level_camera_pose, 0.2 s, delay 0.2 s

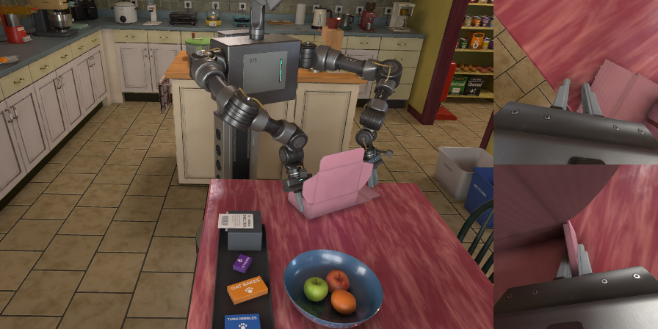R 237 806 1138, 25 84 -48, -89 0 -45, 9. L 561 817 1345, 24 94 -24, -74 2 -67, 24. Base. Camera 832, 1 48 88, 100 -3 0
R559702534525584452411500455009 L640704586524594476426502433024 B500500500

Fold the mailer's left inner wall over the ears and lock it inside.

R560703534526583450411501455000 L639704585523594475426500433024
